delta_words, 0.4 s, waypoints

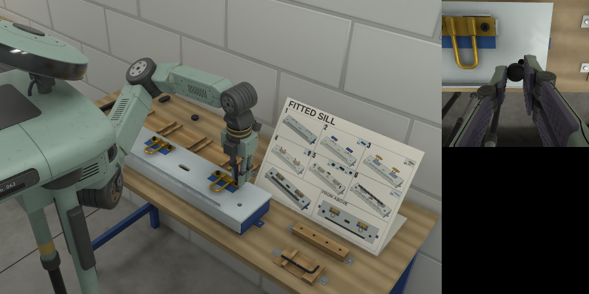R 56 823 1008, 4 100 3, 77 -1 -64, 19. Base. Camera 976, 0 59 81, 100 -1 0

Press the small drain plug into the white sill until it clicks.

R right 1 down 5 near 16 tipnear 2 tipleft 2 close 10 B500500500
